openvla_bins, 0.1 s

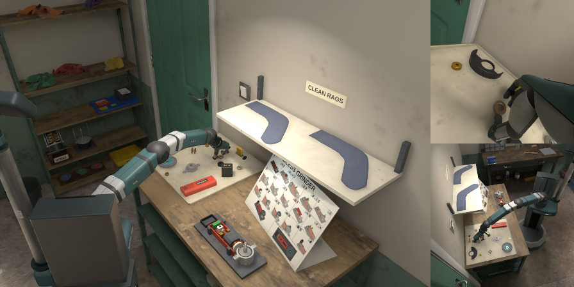R 31 72 1991, -7 78 62, 74 -37 56, 26, tips 16 19 106, 16 75 107, 6 44 74. Base. Camera 1139, -2 -84 -54

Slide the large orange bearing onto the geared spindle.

128 129 129 128 128 128 69 128 128 128 128 128 128 128 128 128 128 128 128
